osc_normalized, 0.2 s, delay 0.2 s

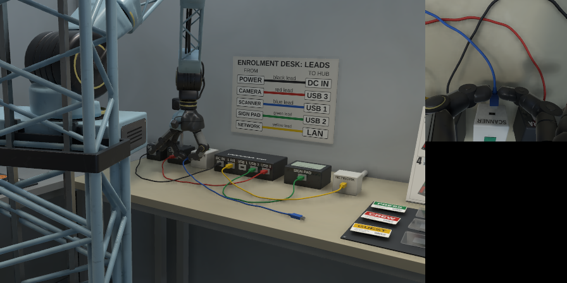R 700 -68 50, 3 2 -100, 27 96 3, 8, tips 0 -19 158, 30 127 155, 0 13 161, -30 127 155. Camera -802 -481 419, 96 21 -19, 21 -98 2

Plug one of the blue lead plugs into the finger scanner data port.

[0.012, -0.002, -0.014, 0.000, 0.000, 0.000, 1.00, 0.000, 0.000, 0.000, 0.000, 0.000, 0.000, 0.000, 0.000, 0.000, 0.000, 0.000, 0.000]
